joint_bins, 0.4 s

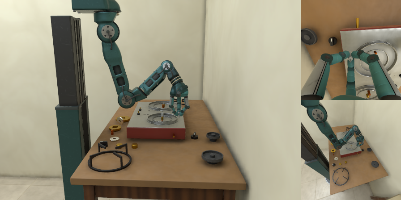R joints -4 7 127 -27 -101 -150, 424 -29 135, 0 -1 -100, -77 64 -1, 7, tips 0 -12 152, 9 5 152, -11 6 152. Torso joints 760. Base. Camera 229 -1298 527, 4 97 -24, 100 -4 -1

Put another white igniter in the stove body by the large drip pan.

67 134 127 106 110 151 0 128 128 128 128 128 128 128 128 128 128 128 128 128
